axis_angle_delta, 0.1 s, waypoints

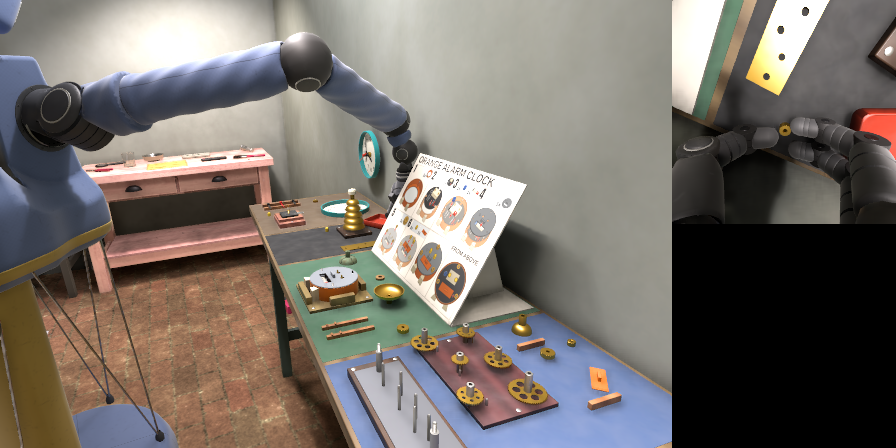R 559 -958 803, 6 -3 -100, 52 85 0, 12, tips 0 -18 159, 15 16 160, -15 16 160. Base. Camera -760 -1134 1281, 90 29 -32, 29 -96 -6

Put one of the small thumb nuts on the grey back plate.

position: 0.0 0.0 0.2; rotation: -0.19 0.02 0.98 0.8; gripper: 0.4; thumb: 0.0 0.5 0.0; index: 0.0 -0.4 0.0; middle: 0.0 -0.5 0.0
base: 0.0 0.0 0.0
